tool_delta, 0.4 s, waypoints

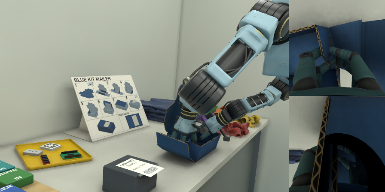R 255 356 1260, -63 67 39, -52 1 -85, 5, tips 19 -16 129, 19 5 124, -19 3 131, -19 -17 130. L 161 357 1057, -11 99 9, -72 -2 -69, 0, tips 17 -12 120, 19 -25 132, -19 -7 126, -19 7 126. Base. Camera 392, 1 15 99, 100 -6 0

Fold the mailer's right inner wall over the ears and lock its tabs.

R504500506499496500495t500507498i500499500m500474483r500519491 L499501505499501500500t500489489i500520494m500512494r500488494 B500500500
